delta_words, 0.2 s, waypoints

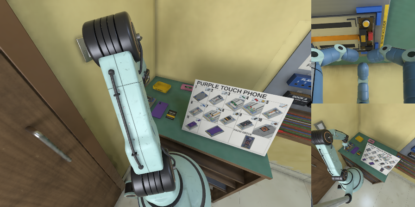R -123 552 581, -19 98 9, -84 -11 -53, 15, tips 0 -16 133, 13 8 132, -13 7 132. Base. Head -97 43. Camera 599, 0 68 73, 100 0 0

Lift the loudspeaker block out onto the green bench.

R left 4 tipaway 1 ccw 3 tipleft 1 open 1t500499500i501501501m499500501 B500500500 E501500
